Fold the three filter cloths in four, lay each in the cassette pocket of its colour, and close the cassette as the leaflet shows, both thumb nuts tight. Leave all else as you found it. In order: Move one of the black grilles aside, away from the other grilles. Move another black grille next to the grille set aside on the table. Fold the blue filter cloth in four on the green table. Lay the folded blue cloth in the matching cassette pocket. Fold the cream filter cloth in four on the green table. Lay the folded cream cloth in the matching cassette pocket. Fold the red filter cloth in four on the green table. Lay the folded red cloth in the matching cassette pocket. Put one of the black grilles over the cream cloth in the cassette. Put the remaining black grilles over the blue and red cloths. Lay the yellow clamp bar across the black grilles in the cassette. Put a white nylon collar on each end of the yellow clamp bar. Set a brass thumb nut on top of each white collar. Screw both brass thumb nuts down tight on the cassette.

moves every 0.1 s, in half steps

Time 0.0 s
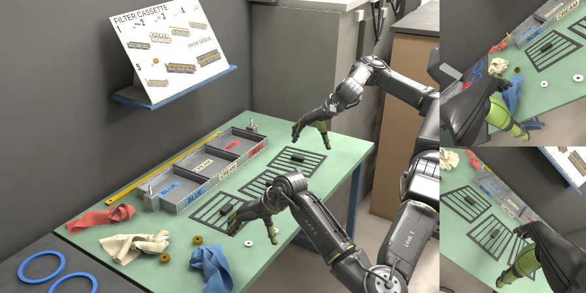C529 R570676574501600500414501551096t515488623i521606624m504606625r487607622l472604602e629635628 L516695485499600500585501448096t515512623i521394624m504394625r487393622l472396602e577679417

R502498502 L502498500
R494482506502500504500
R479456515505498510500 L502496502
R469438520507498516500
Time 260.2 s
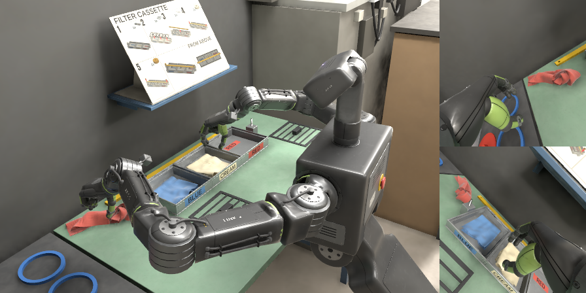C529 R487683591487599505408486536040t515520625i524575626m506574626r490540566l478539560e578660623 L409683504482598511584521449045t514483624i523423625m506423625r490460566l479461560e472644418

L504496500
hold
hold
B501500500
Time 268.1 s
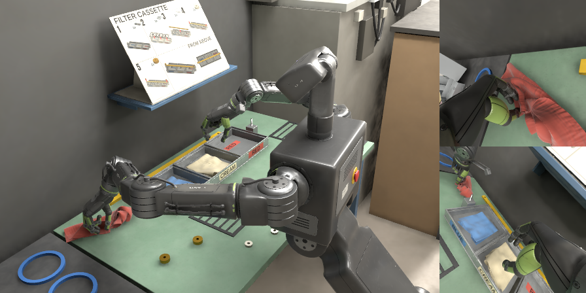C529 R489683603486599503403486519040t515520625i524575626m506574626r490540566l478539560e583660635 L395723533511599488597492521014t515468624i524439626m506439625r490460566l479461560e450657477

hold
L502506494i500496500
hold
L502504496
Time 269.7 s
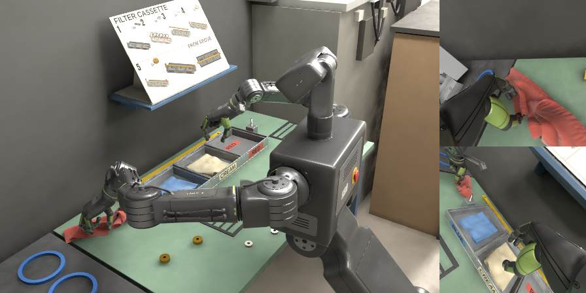C529 R489683603486599503403486519040t515520625i524575626m506574626r490540566l478539560e583660635 L394722532500600500598501521037t515479624i524427626m506427625r490460566l479461560e449657468

L500508502
L500508500
L500506500
L502506498
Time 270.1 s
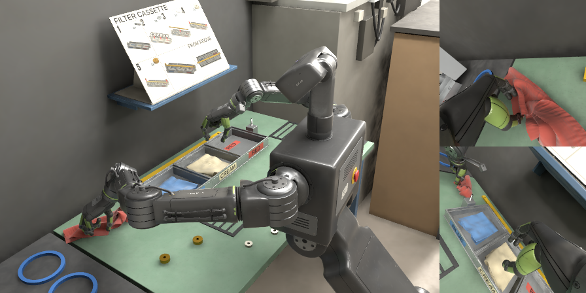C529 R489683603486599503403486519040t515520625i524575626m506574626r490540566l478539560e583660635 L393723533499600500598501521037t515479624i523427625m506427625r490460566l479461560e449658469

L502508498
L502510498
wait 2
L504510498500500498500t501496500i500501500m500502500
Lt501492499i500503500m500504499r500500498l500499498
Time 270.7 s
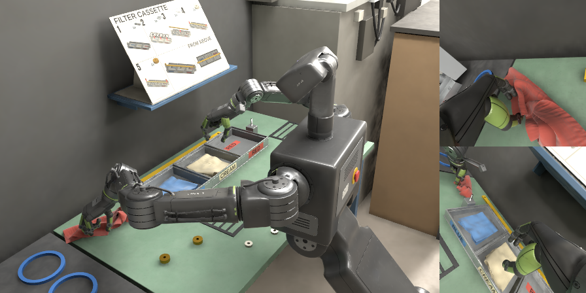C529 R489683603486599503403486519040t515520625i524575626m506574626r490540566l478539560e583660635 L393723533498600500598502521036t515479624i523428625m506427625r490460566l479461560e449659469

Lt501489498i500505499m500505498r500500497l501500497
Lt500492499i500504500m500504499l501500497
Li500504500r500500497l501499497
Lt500499500r500500497l500500498
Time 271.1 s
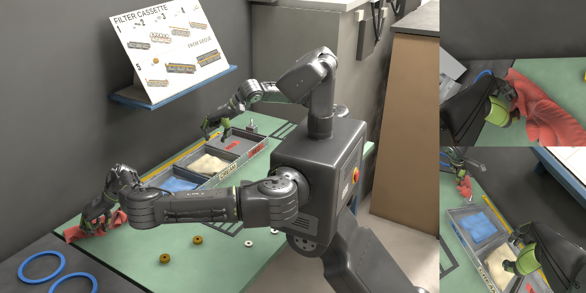C529 R489683603486599503403486519040t515520625i524575626m506574626r490540566l478539560e583660635 L393723533498600500598502521022t515469623i523431625m506432624r490460563l479461556e449659469

Lt500499500i500503500m500502500l500500498
Lt500501500r500500497l500500498
Lt500499500r500499498
Lt500501500l500499499
Lt500496499i500503500m500502500r499498499
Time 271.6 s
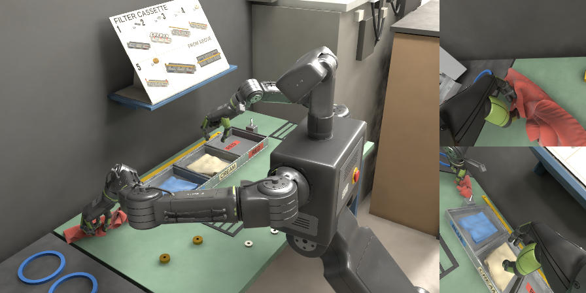C529 R489683603486599503403486519040t515520625i524575626m506574626r490540566l478539560e583660635 L393724533498600500598502521020t515469623i523433624m506434624r490459559l479460553e449659469

Lt500493499i500504500m500504500l500499499
Lt501487496i500507498m500506498r500499499
Lt501487496i499508498m500507498r500499498l500499499
Lt501490497i499507499m500506498l500499499
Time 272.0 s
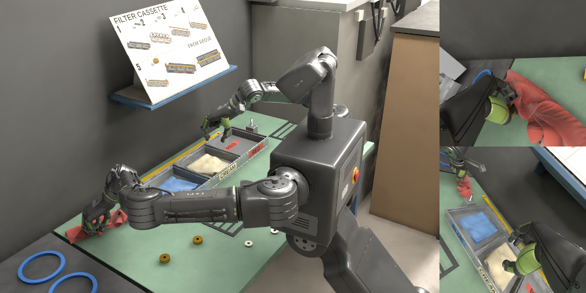C529 R489683603486599503403486519040t515520625i524575626m506574626r490540566l478539560e583660635 L393724533499600500598501521001t516457620i523441623m506441623r490458557l478459552e449659469

L504504498t500497500i500503501m500503500l500499499
Lt500500501m500501500r500499499
Lt500502501i500501500m500501500l500500499
Lt500503502m500501501
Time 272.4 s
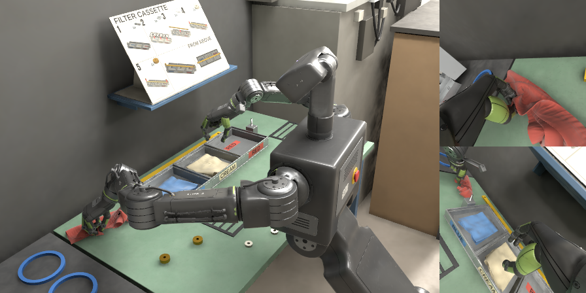C529 R489683603486599503403486519040t515520625i524575626m506574626r490540566l478539560e583660635 L393724533499600500598501521002t516458621i523442624m506441623r490457556l478458551e449659469

Lt499504502i500499501m500500501l501501500
Lt499504501i501498501m500499501r500501502l501501502
Lt499504501r500502503l501501503
Lr500502504l501501503
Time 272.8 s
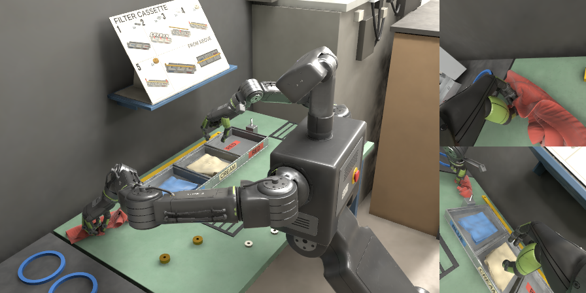C529 R489683603486599503403486519040t515520625i524575626m506574626r490540566l478539560e583660635 L393724533499600500598501521007t515463623i523442624m506441624r490458559l479459553e449659469

Lt500502501r500501503l500501503
Lt500502501i500498501r500501503l500501503
hold
Lt500503501m500499501r500500502e500496504
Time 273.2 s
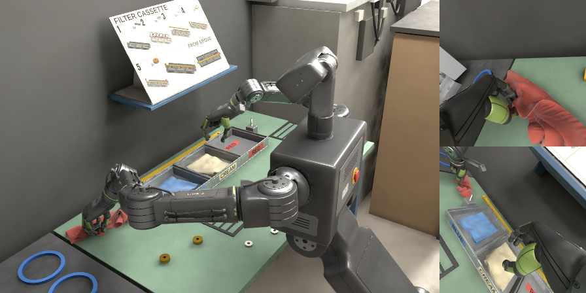C529 R489683603486599503403486519040t515520625i524575626m506574626r490540566l478539560e583660635 L393724533499600500598501521007t515463623i523442624m506441624r490460562l478460556e449659469

L504504498t500499500i501497501r500500504l501501503
Lt501489496i500502499m499505498r500500502l501500501
Lt502479491i499508497m499510495r500500498l500499499
Lt503477489i498510496m499512494l501500497
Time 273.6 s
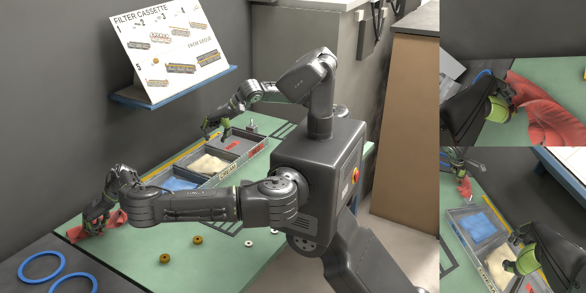C529 R489683603486599503403486519040t515520625i524575626m506574626r490540566l478539560e583660635 L393724533499600500598501521000t515457621i523443623m506443623r490459563l479460557e449658469

Lt503481491l501500498
L504502498i499509497m500509496r500500497l501499498
Ll500500498
Lr500500497l500500498
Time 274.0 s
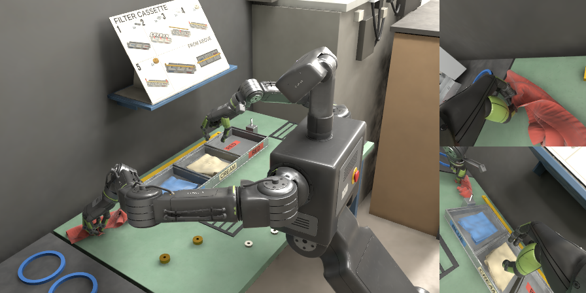C529 R489683603486599503403486519040t515520625i524575626m506574626r490540566l478539560e583660635 L393724533499600500598501521000t516457621i523443624m507443623r490459560l479460554e449658469

Li498510497m499510496r500499497l500500498
Ll500499498
Lt502481491
Lt503480491m499510495r499499499l500499499
Li499510496r499499499l500499499
L504498498
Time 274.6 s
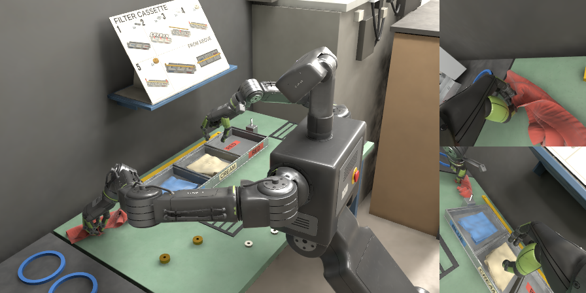C529 R489683603486599503403486519040t515520625i524575626m506574626r490540566l478539560e583660635 L393724533499600500598501521000t515457622i523443624m505444624r490458557l478459551e449658469

L506488498r500499499
L506480500
L504474498i498511496
L510468499
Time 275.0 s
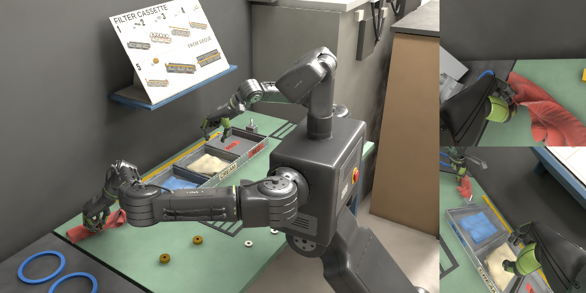C529 R489683603486599503403486519040t515520625i524575626m506574626r490540566l478539560e583660635 L394720533499600500598501521000t516457622i524443624m505444624r490457556l478458551e449656468

L518458501t503480490m500511495
L526452502
L528448504
L528448504t502479490e500468500
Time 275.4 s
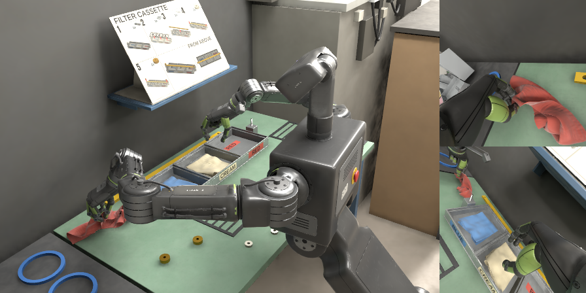C529 R489683603486599503403486519040t515520625i524575626m506574626r490540566l478539560e583660635 L400710534499600500598501521000t516457622i524443624m505444624r490457556l478458551e449652466

L526448504e502468496
L522458503
L512478499
L504494498
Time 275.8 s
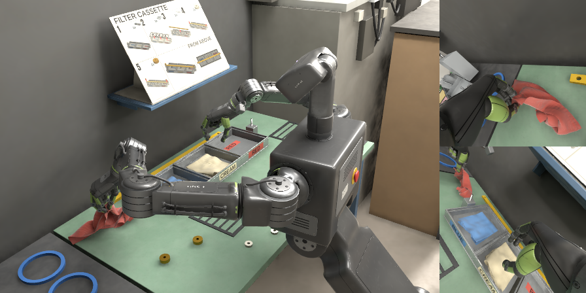C529 R489683603486599503403486519040t515520625i524575626m506574626r490540566l478539560e583660635 L403703534499600500598501521000t516457622i524443624m505444624r490457556l478458551e449647465

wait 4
L500498498
hold
hold
hold
L510472497500508504500
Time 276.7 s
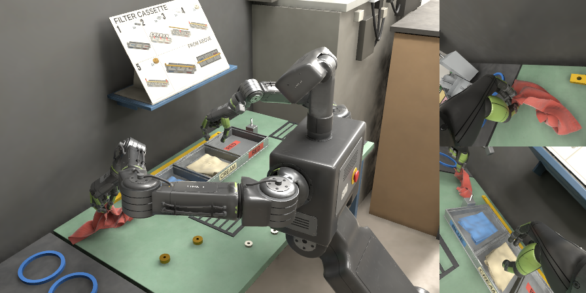C529 R489683603486599503403486519040t515520625i524575626m506574626r490540566l478539560e583660635 L403703534499600499598501520000t516457622i524443624m505444624r490457556l478458551e449647465

L518446497501518508500
L524432494501522508500
L524434494499520508500
L522434497499520508500
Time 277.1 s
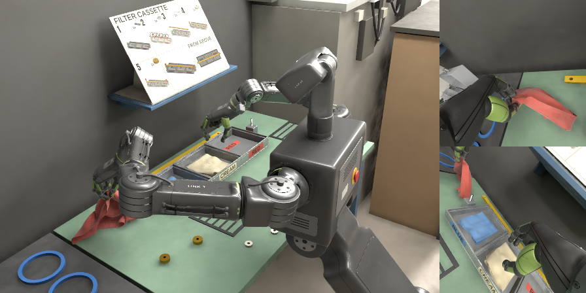C529 R489683603486599503403486519040t515520625i524575626m506574626r490540566l478539560e583660635 L408689533492600500600508505000t516457622i524443624m505444624r490457556l478458551e449642459

L520436497501522508500e506470476
L520434497501522508500e508468473
L522434497501522508500
L524434494501522508500
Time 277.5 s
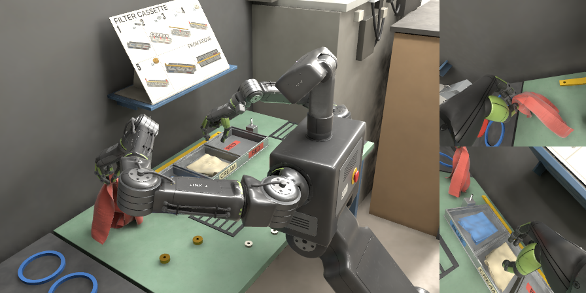C529 R489683603486599503403486519040t515520625i524575626m506574626r490540566l478539560e583660635 L412675533486599502598514488000t516457622i524443624m505444624r490457556l478458551e451636453

L526432494503522510500
L526432494505522510500
L524432494505522510500
L524432496503522510500e512478471
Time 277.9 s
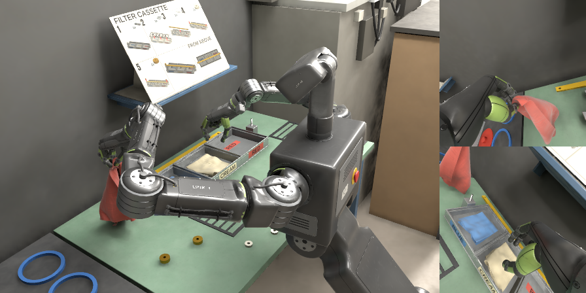C529 R489683603486599503403486519040t515520625i524575626m506574626r490540566l478539560e583660635 L417661532479597507594522473000t516457622i524443624m505444624r490457556l478458551e453632446

L524434494503522510500e512478473
L526432494505524510500e512484473
L526432494505524510500e512486473
L524432494503524512500
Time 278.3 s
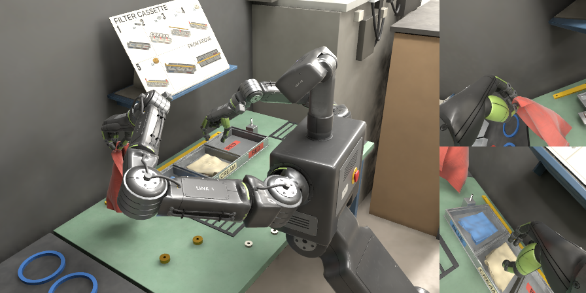C529 R489683603486599503403486519040t515520625i524575626m506574626r490540566l478539560e583660635 L422646531473595514585530458000t516457622i524443624m505444624r490457556l478458551e456628440

L522436495503520510500
L516460497502512506500
hold
hold
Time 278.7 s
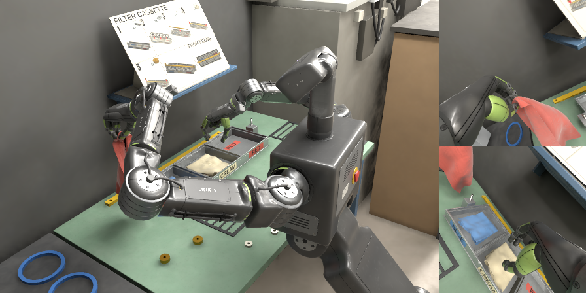C529 R489683603486599503403486519040t515520625i524575626m506574626r490540566l478539560e583660635 L424639531470594517581534452000t516457622i524443624m505444624r490457556l478458551e457626437

hold
hold
L502496498
hold
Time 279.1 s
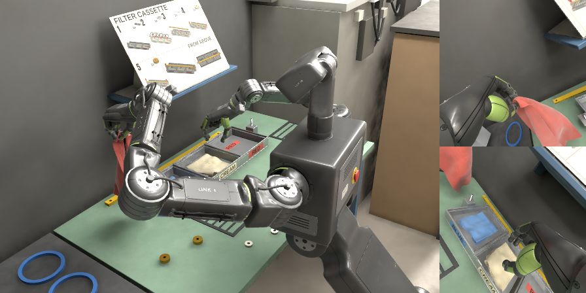C529 R489683603486599503403486519040t515520625i524575626m506574626r490540566l478539560e583660635 L424639531471594517581534452000t516457622i524443624m505444624r490457556l478458551e457626437

hold
hold
hold
hold
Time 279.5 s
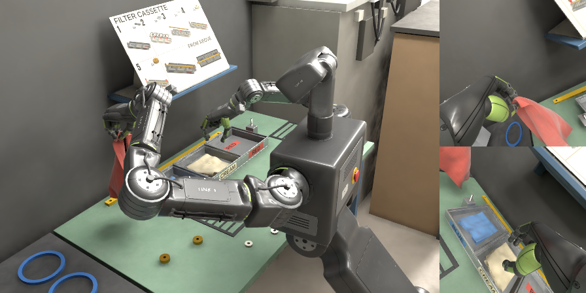C529 R489683603486599503403486519040t515520625i524575626m506574626r490540566l478539560e583660635 L424639531471594517581534452000t516457622i524443624m505444624r490457556l478458551e457626437

hold
hold
hold
hold
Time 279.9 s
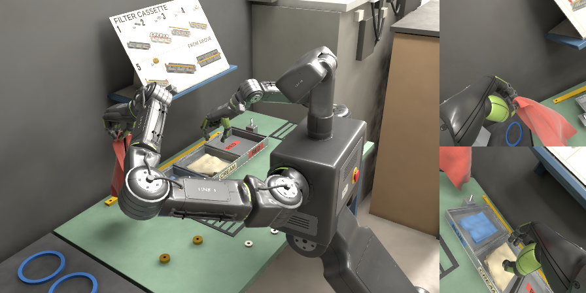C529 R489683603486599503403486519040t515520625i524575626m506574626r490540566l478539560e583660635 L424639531471594517581534452000t516457622i524443624m505444624r490457556l478458551e457626437

hold
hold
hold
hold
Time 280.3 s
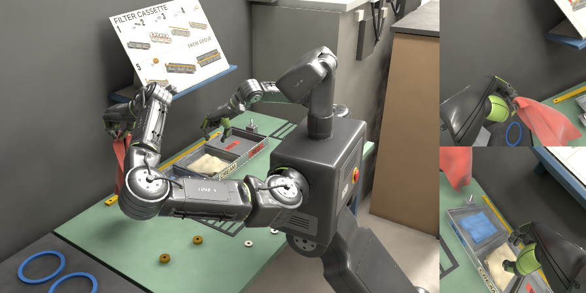C529 R489683603486599503403486519040t515520625i524575626m506574626r490540566l478539560e583660635 L424639531471594517581534452000t516457622i524443624m505444624r490457556l478458551e457626437

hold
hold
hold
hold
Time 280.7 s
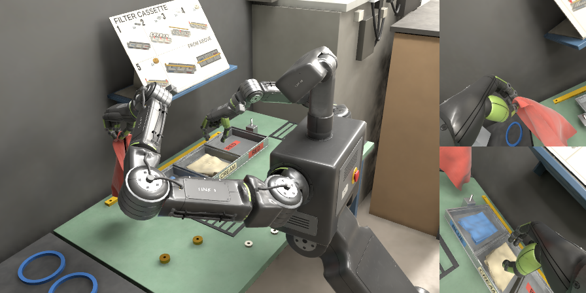C529 R489683603486599503403486519040t515520625i524575626m506574626r490540566l478539560e583660635 L424639531471594517581534452000t516457622i524443624m505444624r490457556l478458551e457626437

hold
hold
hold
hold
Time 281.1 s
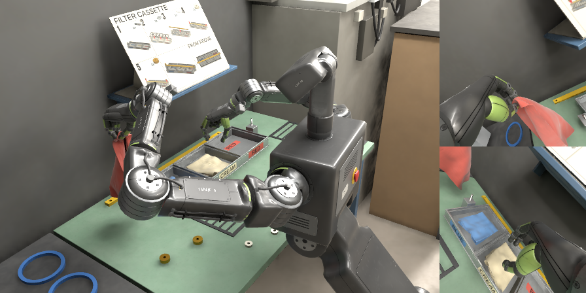C529 R489683603486599503403486519040t515520625i524575626m506574626r490540566l478539560e583660635 L424639531471594517581534452000t516457622i524443624m505444624r490457556l478458551e457626437

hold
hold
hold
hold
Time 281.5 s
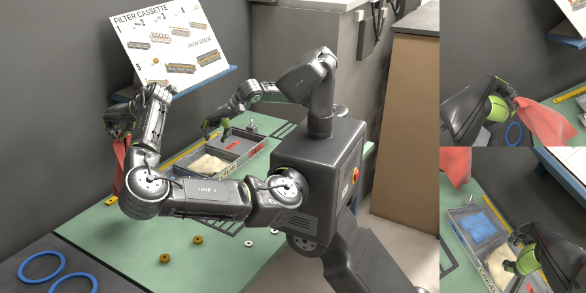C529 R489683603486599503403486519040t515520625i524575626m506574626r490540566l478539560e583660635 L424639531471594517581534452000t516457622i524443624m505444624r490457556l478458551e457626437

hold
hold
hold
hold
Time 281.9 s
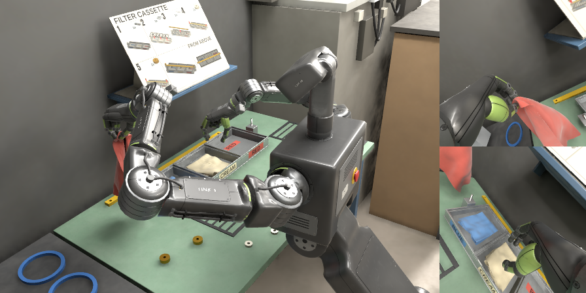C529 R489683603486599503403486519040t515520625i524575626m506574626r490540566l478539560e583660635 L424639531471594517581534452000t516457622i524443624m505444624r490457556l478458551e457626437

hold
B498498500
B493493500
B485487500
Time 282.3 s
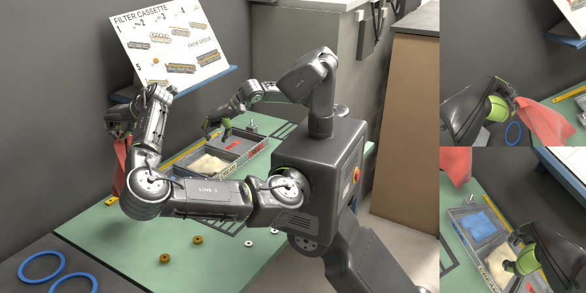C529 R491683603487599503403486519040t515520625i524575626m506574626r490540566l478539560e585660635 L425640531471594517581534452000t516457622i524443624m505444624r490457556l478458551e459626438

L510494501 B477481500
B470474500
B464469500
B459465500
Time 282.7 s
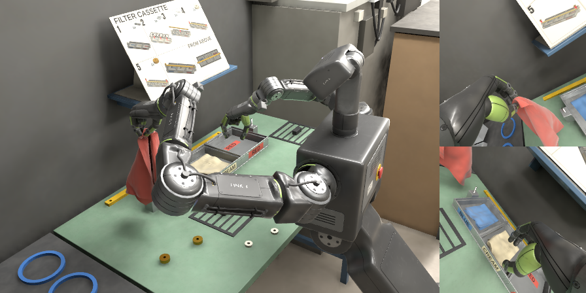C529 R510683606486599503403486519040t515520625i524575626m506574626r490540566l478539560e601660638 L445639534471594517581534452000t516457622i524443624m505444624r490457556l478458551e475626440

B455461500
B452458501
B449456501
B448455500
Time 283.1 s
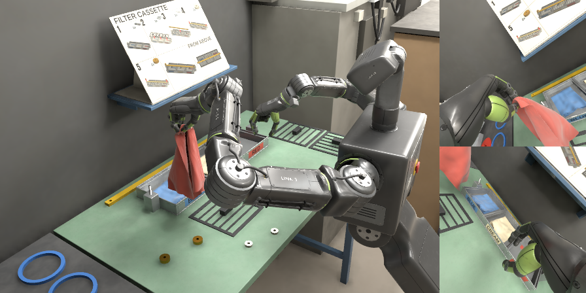C529 R537683611486599503403486519040t515520625i524575626m506574626r490540566l478539560e628660643 L472639539471594517581534452000t516457622i524443624m505444624r490457556l478458551e502626445

B448455500
B450457500
B452459500
B456462500
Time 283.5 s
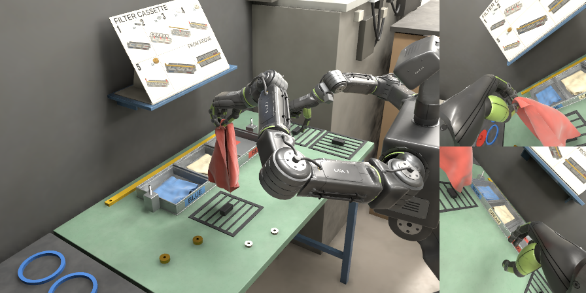C529 R562683616486599503403486519040t515520625i524575626m506574626r490540566l478539560e656660648 L498639544470594517581534452000t516457622i524443624m505444624r490457556l478458551e530626450

B460465500
B465470500
B472476500
B479482500
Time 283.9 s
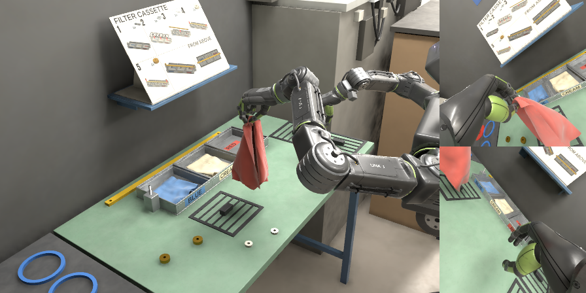C529 R585683619486599503403486519040t515520625i524575626m506574626r490540566l478539560e676660651 L520639548470594517581534452000t516457622i524443624m505444624r490457556l478458551e550626454

B486488501
B494494501
hold
hold
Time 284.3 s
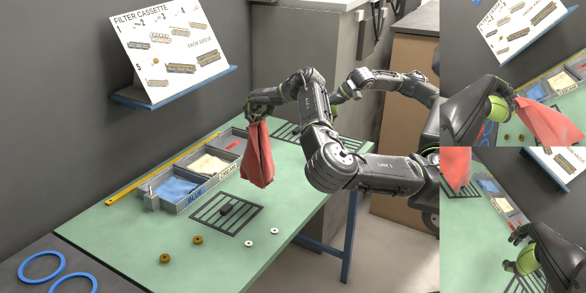C529 R587683620486599503403486519040t515520625i524575626m506574626r490540566l478539560e681660652 L522639548470594517581534452000t516457622i524443624m505444624r490457556l478458551e555626454

hold
hold
hold
hold
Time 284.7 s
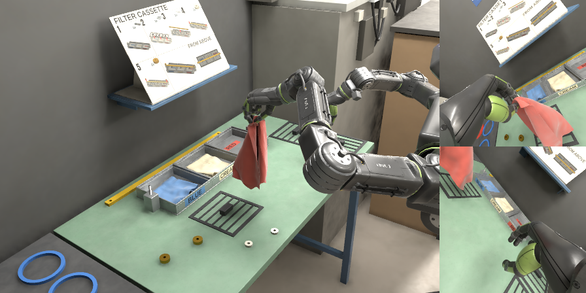C529 R587683620486599503403486519040t515520625i524575626m506574626r490540566l478539560e681660652 L522639548470594517581534452000t516457622i524443624m505444624r490457556l478458551e555626454

hold
hold
L500500500
hold
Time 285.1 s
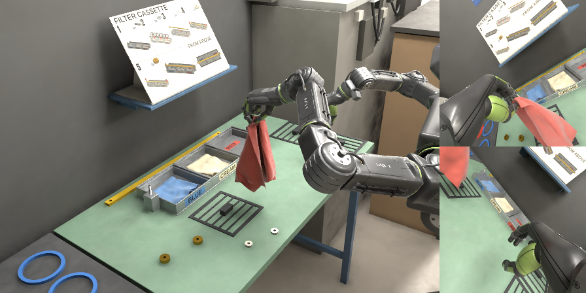C529 R587683620486599503403486519040t515520625i524575626m506574626r490540566l478539560e681660652 L522640548471594517581534452000t516457622i524443624m505444624r490457556l478458551e555626454

hold
hold
hold
hold
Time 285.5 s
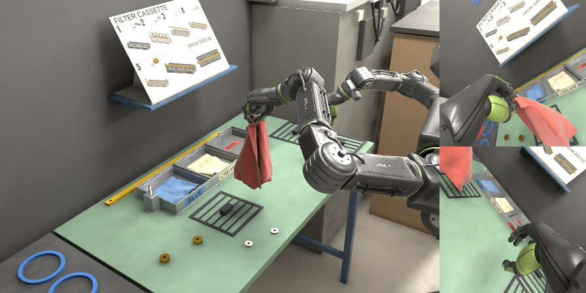C529 R587683620486599503403486519040t515520625i524575626m506574626r490540566l478539560e681660652 L522640548471594517581534452000t516457622i524443624m505444624r490457556l478458551e555626454

hold
hold
hold
hold
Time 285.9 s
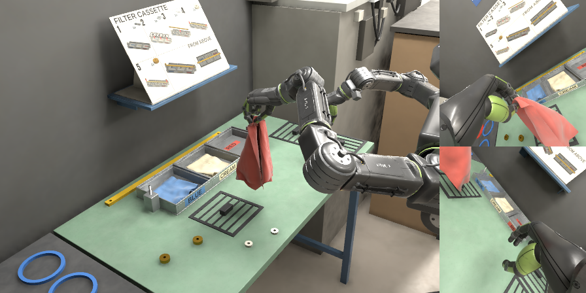C529 R587683620486599503403486519040t515520625i524575626m506574626r490540566l478539560e681660652 L522640548471594517581534452000t516457622i524443624m505444624r490457556l478458551e555626454

hold
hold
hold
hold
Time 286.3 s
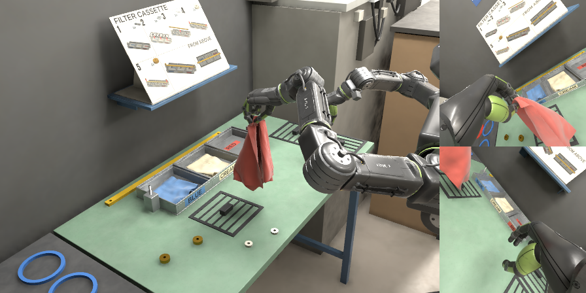C529 R587683620486599503403486519040t515520625i524575626m506574626r490540566l478539560e681660652 L522640548471594517581534452000t516457622i524443624m505444624r490457556l478458551e555626454

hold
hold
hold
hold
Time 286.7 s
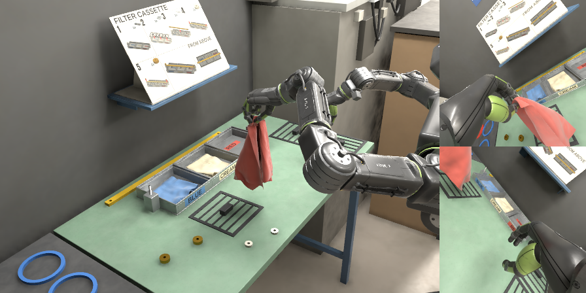C529 R587683620486599503403486519040t515520625i524575626m506574626r490540566l478539560e681660652 L522640548471594517581534452000t516457622i524443624m505444624r490457556l478458551e555626454

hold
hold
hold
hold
